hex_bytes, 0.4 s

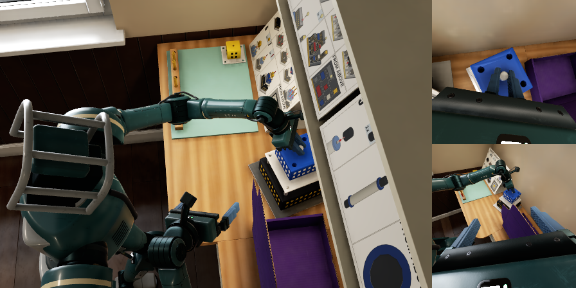R -27 1108 485, 41 56 72, 91 -33 -26, 110. L 242 1389 799, 57 81 -16, -26 0 -96, 17. Base. Camera 1623, -1 86 51, 100 1 0

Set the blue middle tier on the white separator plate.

8008008008008008000007698038CC800800800E8B800800800
